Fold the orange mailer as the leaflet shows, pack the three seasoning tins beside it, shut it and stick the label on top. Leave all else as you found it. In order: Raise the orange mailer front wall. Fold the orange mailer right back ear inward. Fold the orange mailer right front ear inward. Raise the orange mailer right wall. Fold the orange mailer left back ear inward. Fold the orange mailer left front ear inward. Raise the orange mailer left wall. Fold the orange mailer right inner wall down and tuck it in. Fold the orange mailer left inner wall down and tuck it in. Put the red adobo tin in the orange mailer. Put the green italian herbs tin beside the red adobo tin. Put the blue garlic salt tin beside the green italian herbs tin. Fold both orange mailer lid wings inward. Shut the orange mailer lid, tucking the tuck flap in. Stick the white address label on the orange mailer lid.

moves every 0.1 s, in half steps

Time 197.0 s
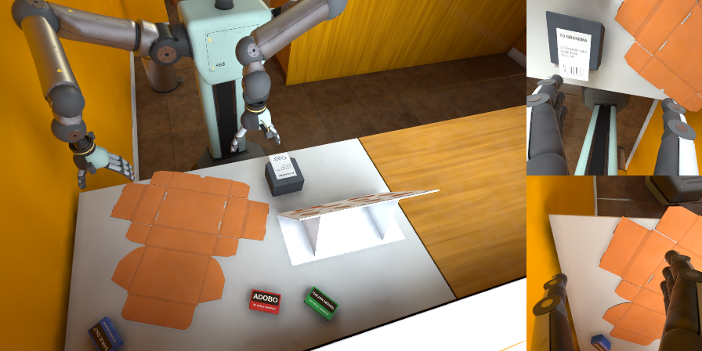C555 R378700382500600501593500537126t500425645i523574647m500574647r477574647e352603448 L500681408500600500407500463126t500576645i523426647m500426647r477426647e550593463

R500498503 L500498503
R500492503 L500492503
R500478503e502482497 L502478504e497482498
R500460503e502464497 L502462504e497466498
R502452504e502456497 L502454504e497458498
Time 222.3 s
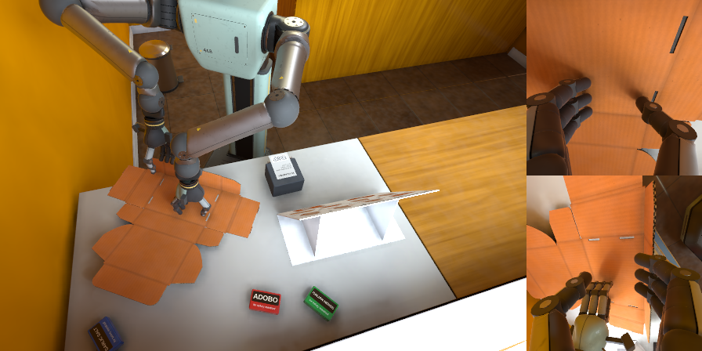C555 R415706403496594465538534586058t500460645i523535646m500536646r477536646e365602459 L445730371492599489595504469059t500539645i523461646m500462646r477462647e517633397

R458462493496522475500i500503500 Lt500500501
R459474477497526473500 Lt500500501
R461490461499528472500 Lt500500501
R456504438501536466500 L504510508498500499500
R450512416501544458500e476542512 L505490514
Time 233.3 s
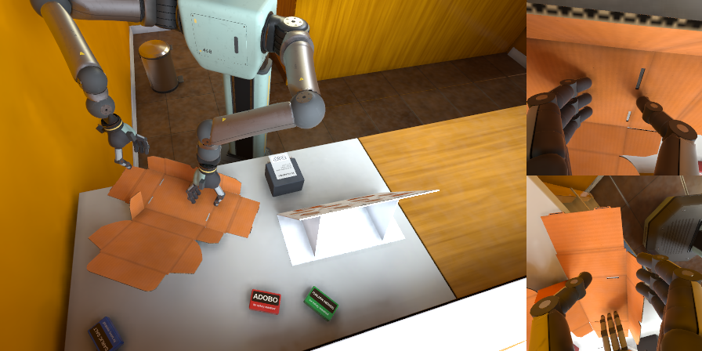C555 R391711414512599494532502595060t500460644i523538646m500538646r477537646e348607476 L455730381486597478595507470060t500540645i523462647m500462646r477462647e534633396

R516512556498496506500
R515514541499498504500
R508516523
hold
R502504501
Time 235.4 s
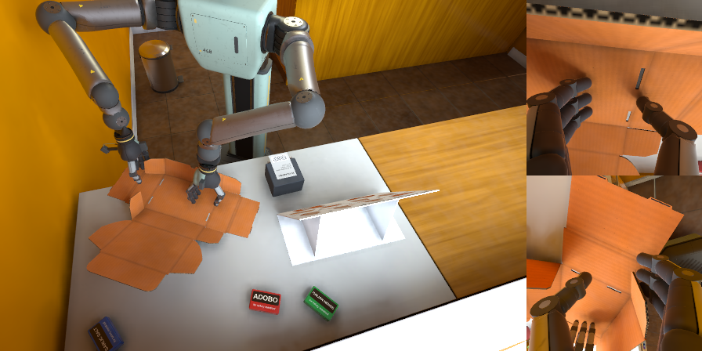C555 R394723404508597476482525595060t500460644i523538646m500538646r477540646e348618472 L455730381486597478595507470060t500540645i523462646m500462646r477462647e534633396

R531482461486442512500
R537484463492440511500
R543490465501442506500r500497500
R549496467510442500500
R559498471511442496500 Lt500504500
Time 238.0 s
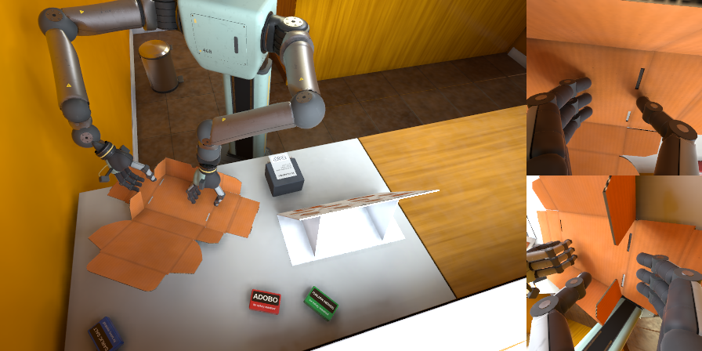C555 R399718393556581483419558508060t500460644i523538646m500538646r477539646e346623474 L455730381486597478595507470060t500540645i523462646m500462646r477462647e534633396

R405492541503504502500r500499500
R417506558509510504500e468506556
R428516571512514507500e472512559
R439522576514516508500e473506560
R454520563511512508500e479510549 Li500488502
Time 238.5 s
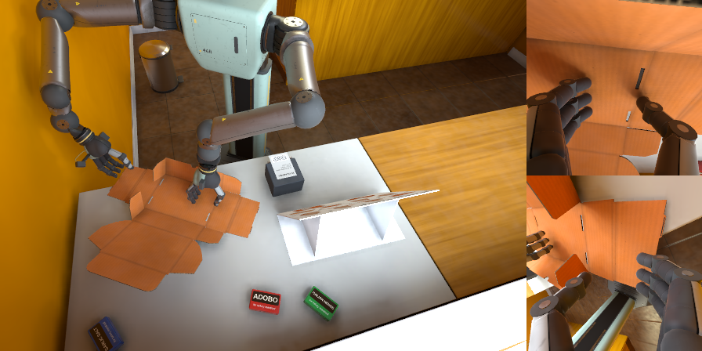C555 R376720409551584483418553520060t500460644i523538646m500538646r477538646e337623490 L455730381486597478595507470060t500540645i523462646m500462646r477462647e534633396

R469518542508508506500e487516530
R485524521506504502500 Lt500504500
R494532508504502501500
R499530504
hold
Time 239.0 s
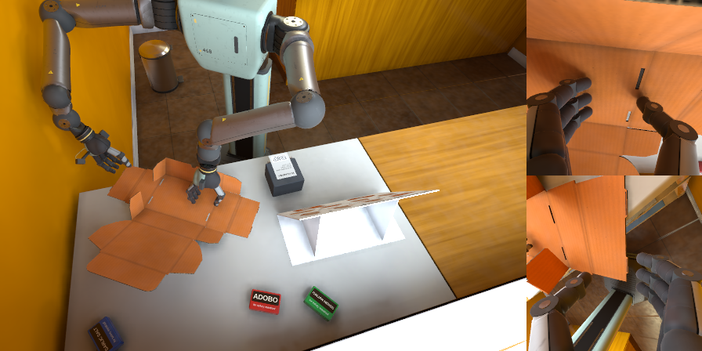C555 R372727416548586485418550526060t500460644i523538646m500538646r477538646e336627494 L455730381485597478595508470060t500540645i523462646m500462646r477462647e534633396

R500502500 Lt500503501
R501500498
hold
hold
R505520496498500496500
R509540494498500493500
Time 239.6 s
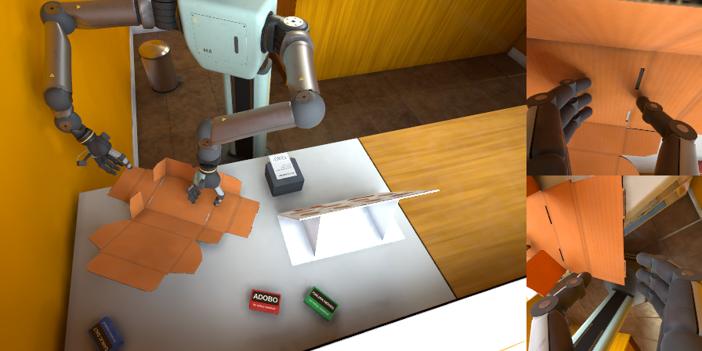C555 R372730415550585485418552526060t500460644i523538646m500538646r477538646e336628493 L455730381486596478595507470060t500540645i523462646m500462646r477462647e534633396

R511538496499500492500
R515522494497502490500
R522510491496500489500
R526504492495500486500
R530498490494500485500
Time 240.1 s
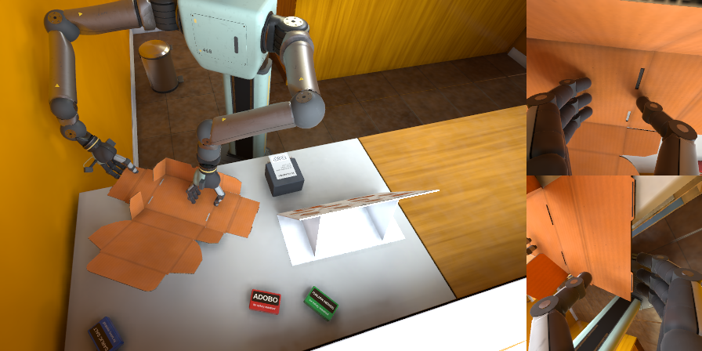C555 R377735413559579482425561524060t500460644i523538646m500538646r477538646e336634492 L455730381486597478595507470060t500540645i523462646m500462646r477462647e534633396

R532498491495500486500
R523494492497500490500
R514490495498500493500
R508480496
R506470499
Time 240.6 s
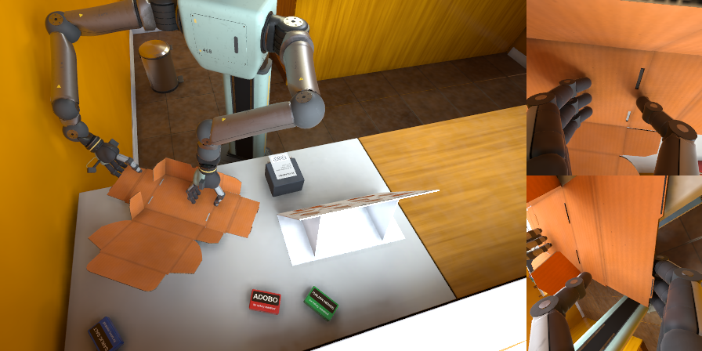C555 R382732412564574480429567522060t500460644i523538646m500538646r477538646e336636493 L455730381486597478595507470060t500540645i523462646m500462646r477462647e534633396

R507458498
R511452498
R514448495 Li500489503
R518450496 Lt500503500
R529450491504500505500
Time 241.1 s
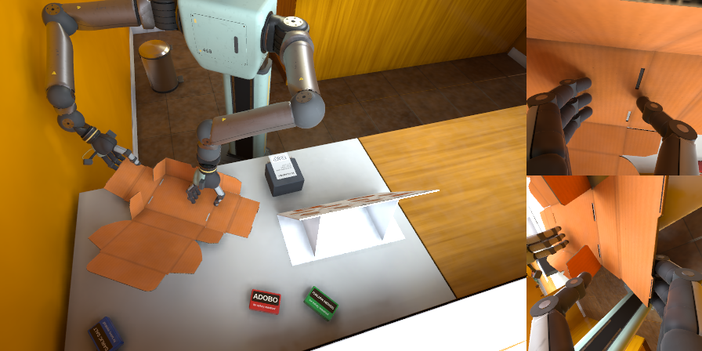C555 R385719411563575480429566523060t500460644i523539646m500539646r477538646e335631496 L455730381486597478595507470060t500540645i523462647m500462646r477462647e534633396

R540450487504500511500
R552450484505500516500i500499501
R559452481507500520500e521456455
R563454479506500522500
R563460479506500522500 Li500488502
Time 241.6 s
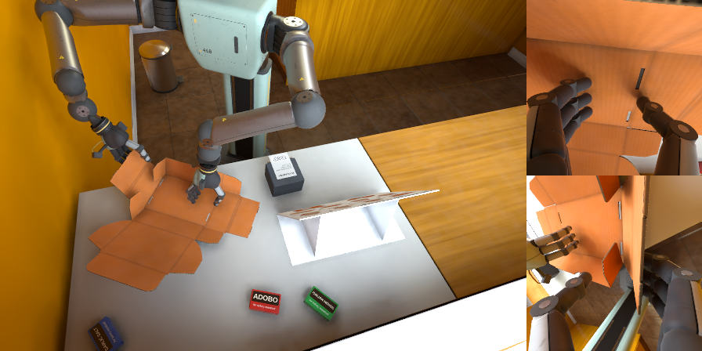C555 R399706407549585484419552526060t500460644i523539647m500539646r477538646e339621488 L455730381485597478595508470060t500540645i523462647m500462646r477462647e535633396

R565468479507500520500m500499501r500499501
R569476477507500520500 Lt500502500
R571486478507500520500 Lt500502501
R567494480507500518500m500499500
R560500480505500514500i500498500
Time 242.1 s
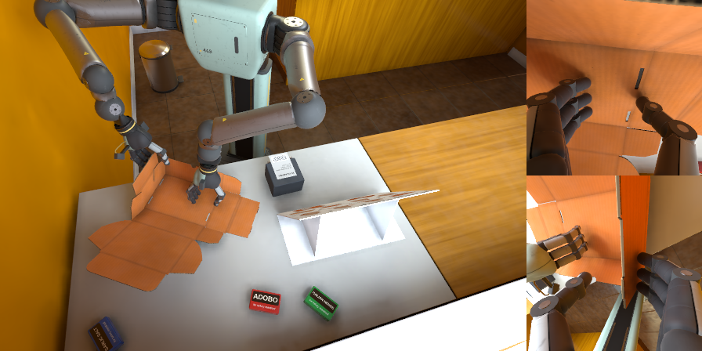C555 R416702401533594490411535529060t500460644i523538647m500539647r477539647e351612470 L456730381485597478595508470059t500539645i523461647m500462646r477462647e535633396

R552506484503500510500m500499499
R530506490501500506500i500498499r500499499
R510502497500500503500
Rr500498499
Rm500499500 Li500490502
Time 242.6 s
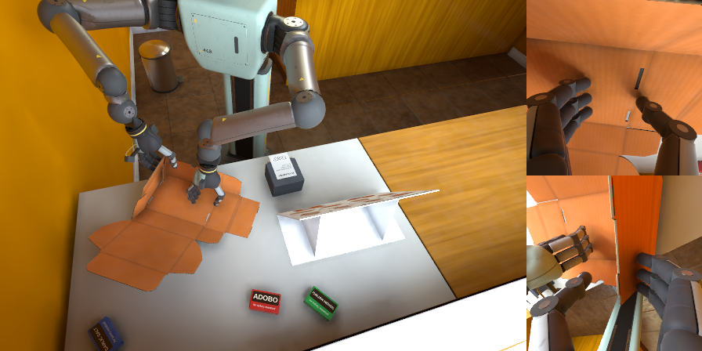C555 R422702399529595491409531529060t500460644i523537646m500538646r477538646e357611463 L456730381486597478595507470059t500539645i523461646m500462646r477462647e534633396

R494498501
R468486509r500499500
R443472517500502500500m500500501e472480541 Lt500503500
R430458513500510503500i500500501m500501500r500500501
R438452504504518505500i500501500 Lt500504500i500491502
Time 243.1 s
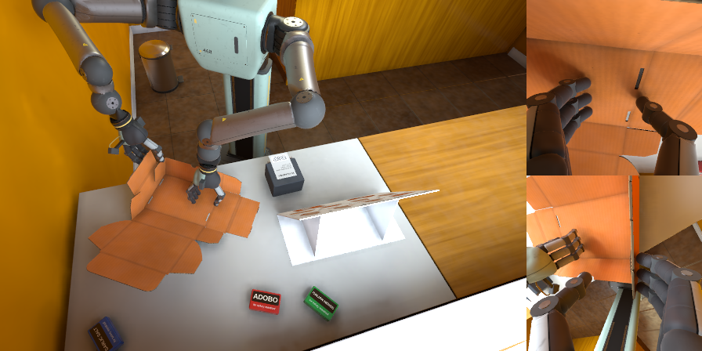C555 R410696402528595489411530533060t500460644i523537647m500538647r477538647e352607470 L455730381486597478595507470060t500539645i523461646m500462646r477462647e534633396

R456460495504520505500i500501500
R476474492504518505500
R489486492504518505500r500500499
R496492489505520504500m500499500 Lt500503501i500491503
R501498488508522503500
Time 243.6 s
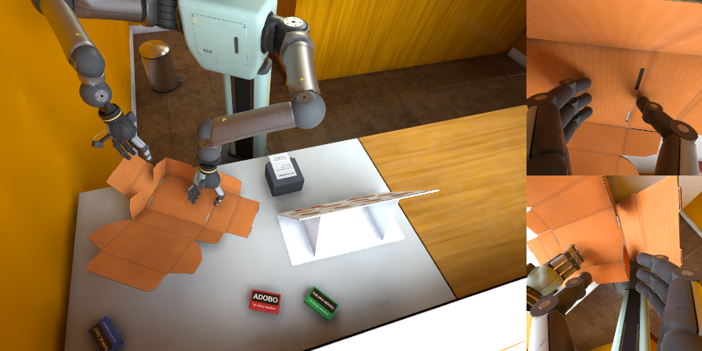C555 R404690400522597488417525551060t500460644i523538646m500538646r477538646e352604472 L455730381485596478595508470060t500540645i523461646m500462646r477462647e534633396

R508504486508526503500
R516510482509534504500 Lt500503501
R523514479512542507500
R528520476514550508500
R531526475515554506500
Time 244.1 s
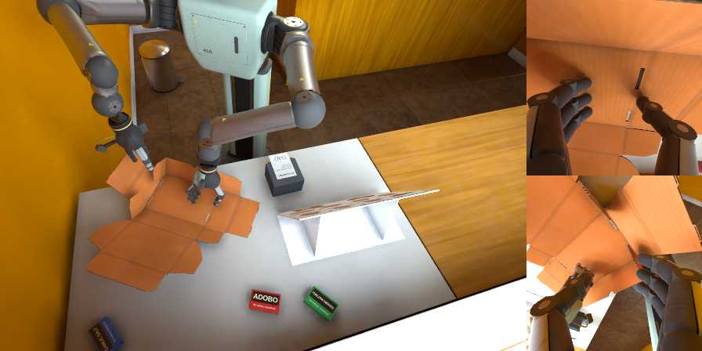C555 R409694395513599493442513580060t500460644i523538646m500538647r477538646e361605462 L455730381485596478595508470060t500540645i523462647m500462646r477462647e534633396

R529532477514556505500
R527540480512558507500
R526550485510558507500e548514458 Li500491502
R525558486508558506500e543514465
R523562489506560505500e538532466 Lt500503500
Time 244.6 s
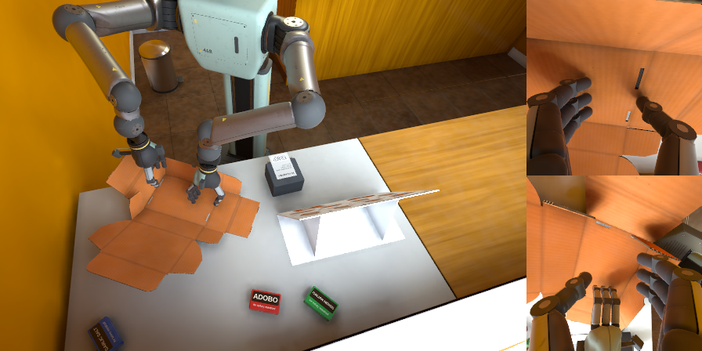C555 R416707390505600498492502600060t500460644i523538646m500538647r477538646e373610450 L455730381485596478595508470060t500539645i523461647m500462646r477462647e534633396

R520568493506558505500
R519570494505552506500
R516570495504546505500
R510562497500528503500
R503554500500510500500
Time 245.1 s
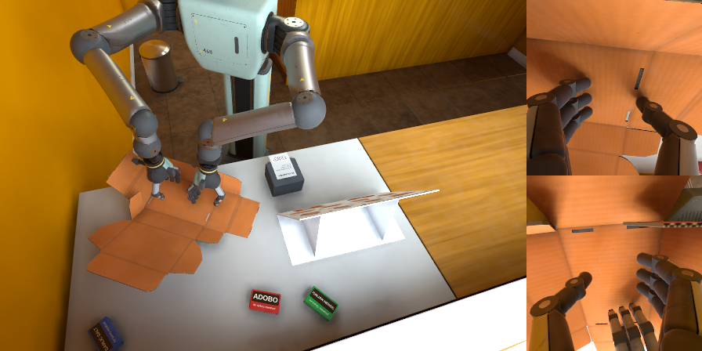C555 R421725389500600501530499595060t500460644i523538646m500538647r477538646e380623443 L456730381485596478595508470059t500539645i523461647m500462646r477462647e534633396

R500550500500502500500
R498546499 L503520502
R500538500 L510492497499500494500
R500528500 L514460491502502494500i500493501
R500526503t500499501r500499501 L515444479498510499500t500500501i500501499
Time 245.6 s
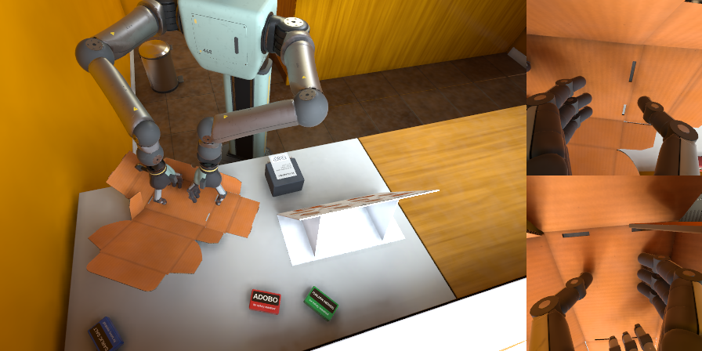C555 R420732388500600502530498595060t500461644i523539646m500539646r477539646e382628442 L457724380486597480595507468062t500542645i523454648m500462646r477462647e536631396

Ri500499501 L525452466498518503500t500498500i500506498
Rm500499501r500498501 L536470445497532510500i500507499
Ri500499501m500499501 L548480426495544516500e596496519
L556486417493552520500e597496524
Ri500498501 L556488417492552521500e583502526
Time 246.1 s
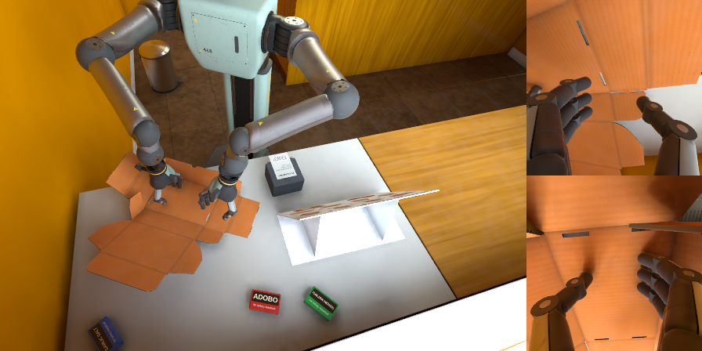C555 R420732388500600502530498595060t500461644i523539646m500539646r477539646e382628442 L469718363468593484575515436060t500540645i523461647m500462646r477462647e556627400

Rt500498502m500498501r500497501 L542500427495546521500e551514518
L525514436497538520500
Ri500498501 L506530445500530520500
Rm500498501 L496546452503526520500
Rt500497501r500497501 L489540467501520518500
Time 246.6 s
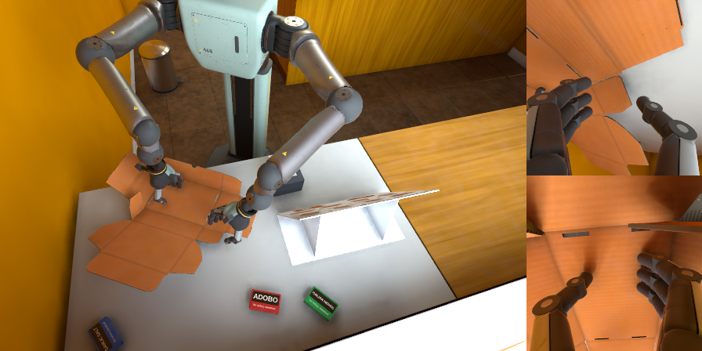C555 R420732388500600501530499595059t500461645i523539647m500539647r477539647e382628442 L473724347447585497548527416060t500540645i523462647m500462646r477462647e560634401

L486526485499514514500
L484514498499512512500
Ri500497501 L479510505498514513500
Rr500496501 L470508513494518518500
Rr500496500 L465506517493520520500
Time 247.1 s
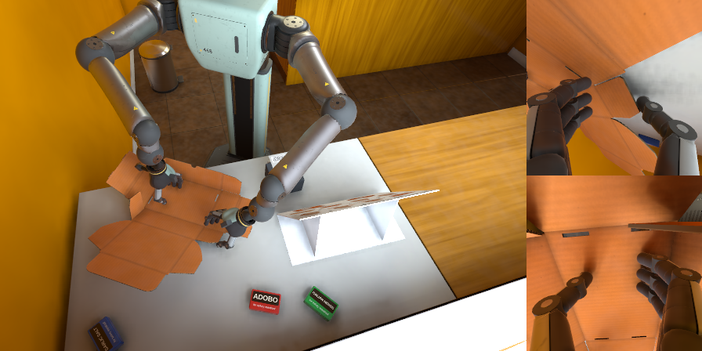C555 R420732389500600501530499595059t500461645i523538647m500538647r477539647e382628442 L467728349436577503531530410060t500540645i523462647m500462646r477462647e558640401

Rt500497500m500498500 L476504512495514514500
Rt500496500 L489500504
Ri500498500
R500528503i500498500 L499500502
hold
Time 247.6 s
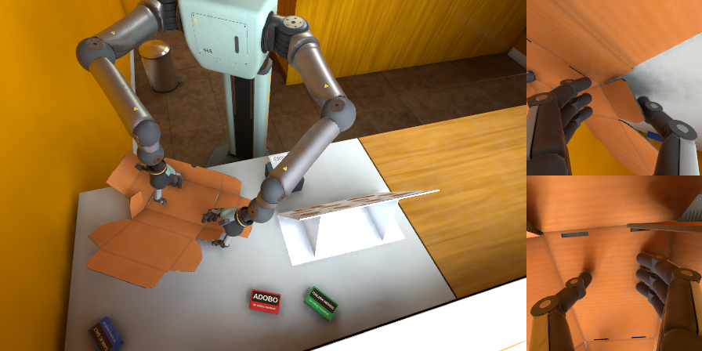C555 R420732389500600502530498595059t500460645i523538647m500537647r477538647e382628442 L465728350433574505526530408060t500540645i523462647m500462646r477462647e558642401

L499486514498506499500
L501468533494512498500
Rt500497501 L497458545492516494500
L489456549490520487500
L469462545491518481500
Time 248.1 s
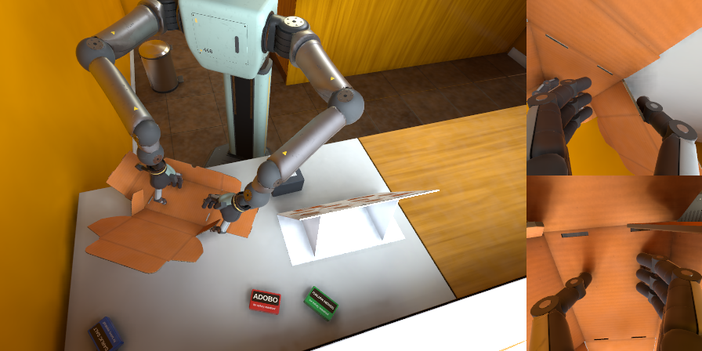C555 R420732389500600502530498595059t500460645i523538646m500538646r477538646e382628442 L464719360438578508515522404061t500540645i523462647m500462646r477462647e562635402

L451470536497510478500t500499499
L439486529495504479500e438466479
L433502523489500482500t500498499
Ri500499501m500499501 L435520514485498484500t500498500
Rm500500501 L438532509482498487500
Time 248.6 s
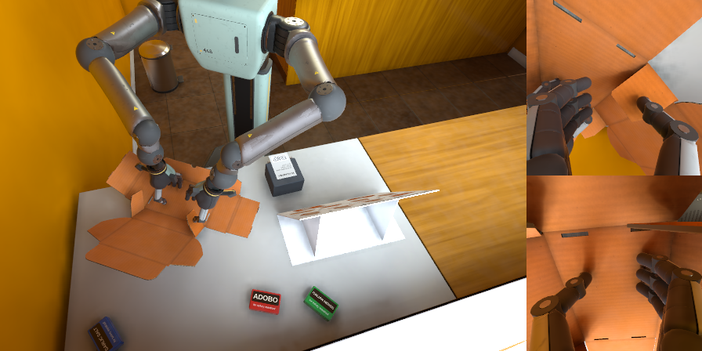C555 R420732389500600502530498595059t500460645i523538646m500538646r477538647e382628442 L448719366453588501517510402060t500540644i523462647m500462646r477462647e547628398

L449540505484498488500
L460540500487498490500
Rt500497501 L493510500497500498500
L533466502511502506500
L560438512514510501500
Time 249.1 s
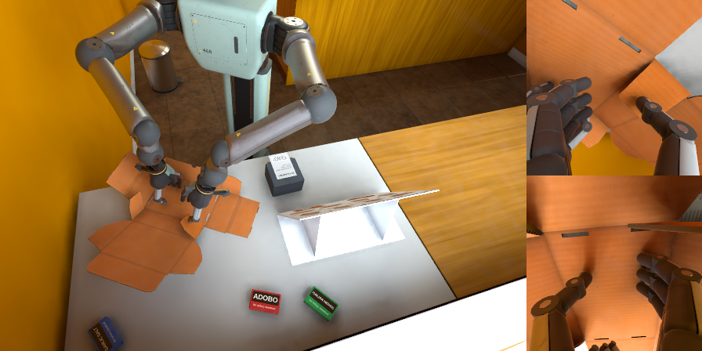C555 R420732389500600502530498595059t500460645i523538647m500538647r477538647e382628442 L447719367456590499516507402059t500538645i523462647m500462646r477462647e541629397

L569436531511520488500t500501500
L572446541505526479500e522438511
L577460537501528476500
L588476525495532476500
Ri500499500 L598492515489536477500
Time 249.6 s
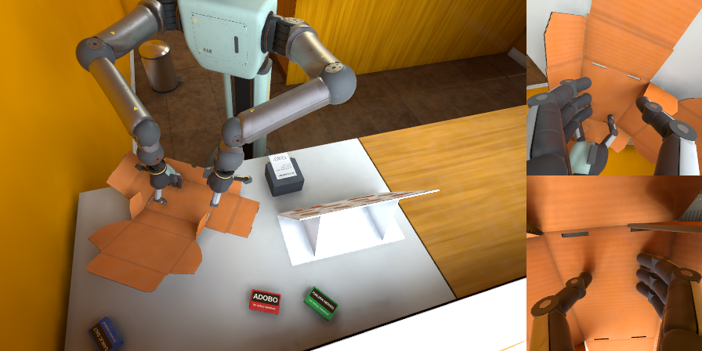C555 R420732389500600502530498595059t500460645i523538647m500538647r477538647e382628442 L469708375474596508492506401059t500539645i523462647m500462646r477462647e550615400

L592502513488532479500
L575504516490526483500
L555504523491520486500
L538506536493514490500e522486511
L526508549495508494500e522490511
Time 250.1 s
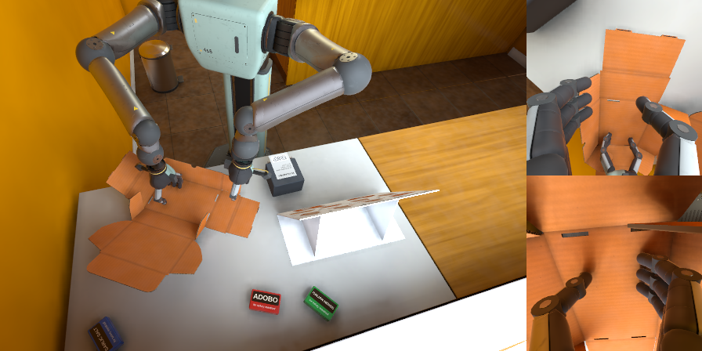C555 R420732389500600501530499595059t500460645i523538646m500538647r477538647e382628442 L486710382487599502473499404059t500539645i523462647m500462646r477462647e559610404

L522510558495504496500
L514512548497504498500
L507516528498502499500
Rm500501500 L502514511
Ri500500501
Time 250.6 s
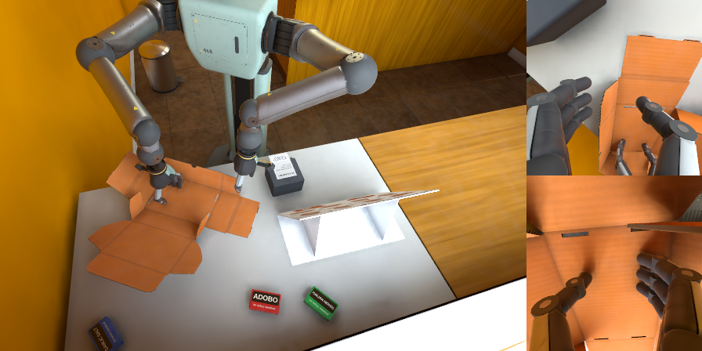C555 R420732389500600501530499595059t500460645i523538646m500538646r477538647e382628442 L489713391489599500471497404059t500539645i523462647m500462646r477462647e563611405

hold
hold
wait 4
Rm500500501 L498522499
L497544498498500499500
L498556493
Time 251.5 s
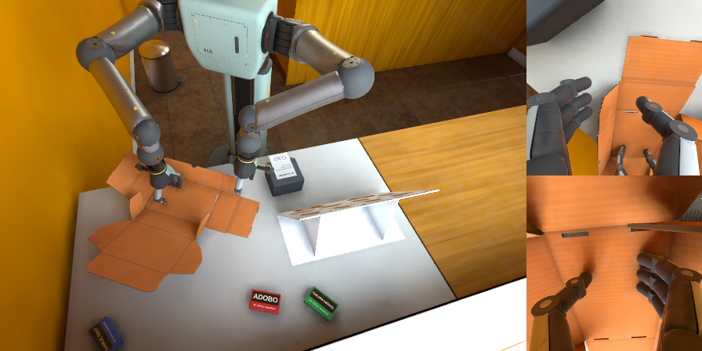C555 R420732389500600501530499595059t500461645i523538647m500538647r477538647e382628442 L489719391489599500471497404059t500539645i523462647m500462646r477462647e562614404

L495554486
L492544477
L490534473500502500500
L491520476499504502500
L490506480496506502500e492496497
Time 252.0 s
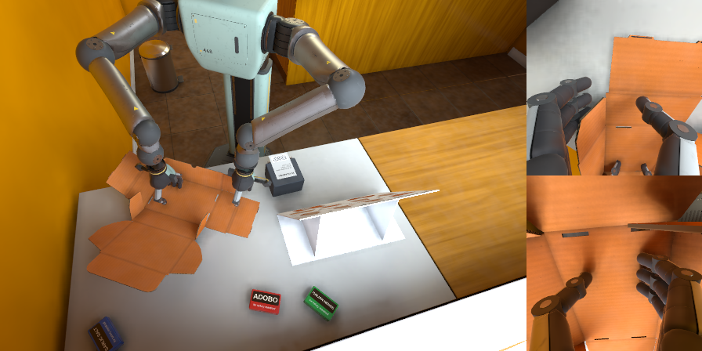C555 R420732389500600501530499595059t500461645i523538647m500538647r477538647e382628442 L487728385489599500469496405059t500539645i523462647m500462646r477462647e557620401

L486492475489516504500
L479480467482528504500
L471478469479540505500
L463478475475550504500e500500500
L460480480476554502500r500501500e497506498
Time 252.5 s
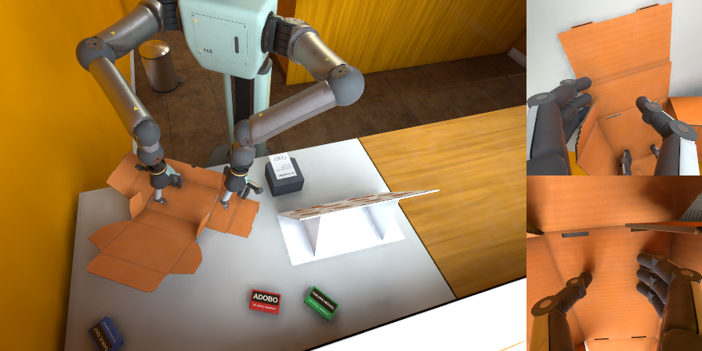C555 R420732389500600501530499595059t500461645i523538647m500538647r477538647e382628442 L480723378482598487439479424059t500539645i523462647m500462646r477461647e556617401

L457482483479556502500e485498496
L452484484483558500500r500502500
Rr500496501 L448486489488558496500
L442490494498558493500r500503500
L439494502506560495500
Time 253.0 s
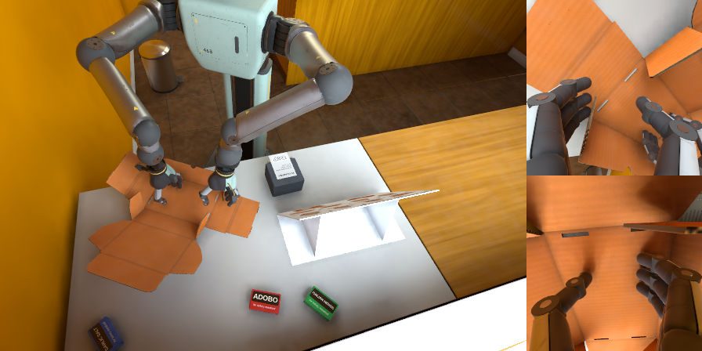C555 R420732389500600502530498595059t500460645i523538647m500538647r477538647e382628442 L466720375477597489408475469059t500539645i523462647m500462646r477461647e548615400

Rt500496501r500496500 L437496511510560500500
L437498518511558506500r500503499
L440498528509556514500
L447500535508554523500r500503499e492510497
L455504544505552531500r500503500
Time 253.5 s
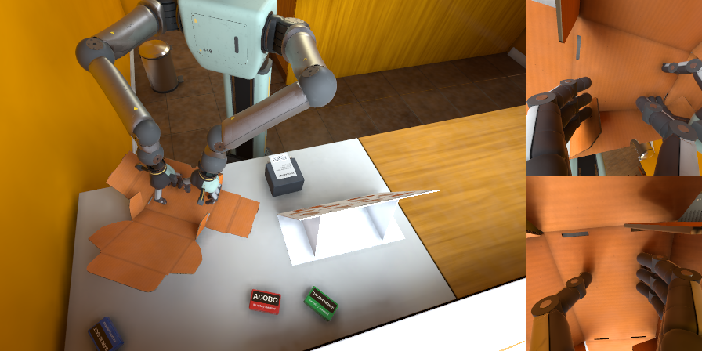C555 R420732389500600501530499595059t500460645i523538647m500538647r477538647e382628442 L450719383466593511409464518059t500539645i523462647m500462646r477462646e538616398

L464508553502548534500
Rm500501500 L475510554501542533500
L487510548499534529500
L494508528500520517500
L498504509r500500501
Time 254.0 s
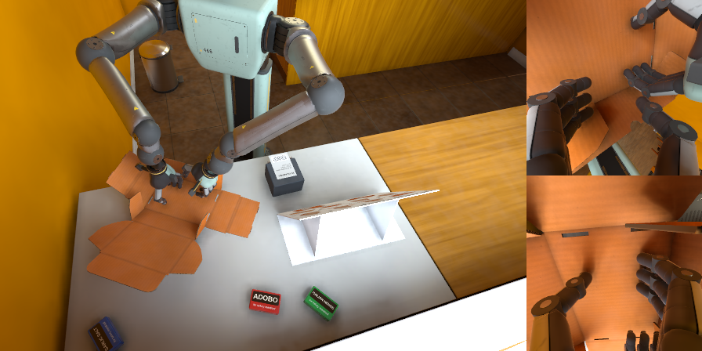C555 R420732389500600501530499595059t500460645i523538647m500538646r477538646e382628442 L445721394450583524429445544059t500539645i523462647m500462646r477464646e544622398

Rm500501501
Rt500497501
Lr500499500
hold
Rr500495500 Lr500498499
L500502500
Lr500498500
hold
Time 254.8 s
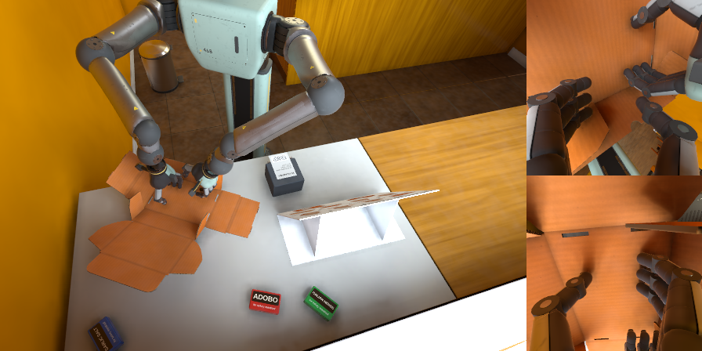C555 R420732389500600501530499595059t500460645i523538647m500538647r477538647e382628442 L445721394450583524429445543059t500539645i523462647m500462646r477462646e544622398

hold
L511494468502494494500
L525488436500486490500
L540488423497488500500
L556494427494496511500
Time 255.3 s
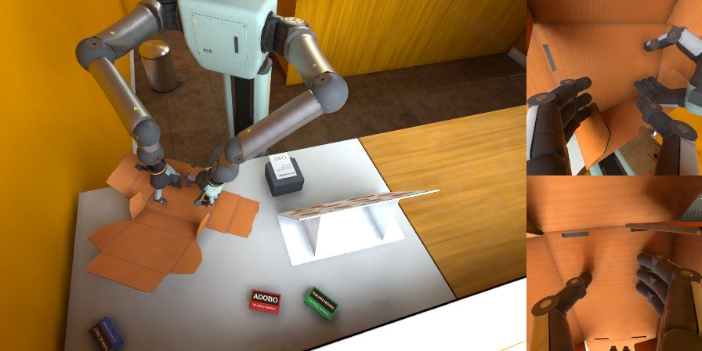C555 R420732389500600501530499595059t500461645i523538647m500538647r477537647e382628442 L452719381450584520425446539059t500539645i523462647m500462646r477461647e546621398

L572496434494498515500
L579492444495500514500r500501500e573514519
Rr500497500 L586488454e565508520
L587486463
L590492472498502496500e547498520
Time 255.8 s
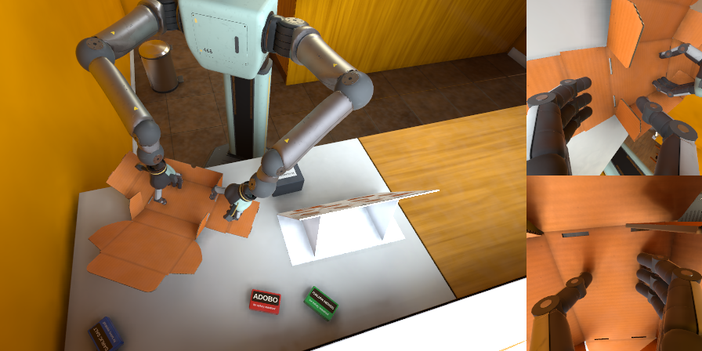C555 R420732389500600501530499595059t500461645i523538647m500538647r477537646e382628442 L474716368444581517429442541059t500539645i523462647m500462646r477462647e564622404

L592502486496504492500e546500522
L594512500494508485500e537492520
L589518511493510482500
Rt500497500 L566518512495510486500e525498513
Rr500498500 L543516509497508490500e512508507
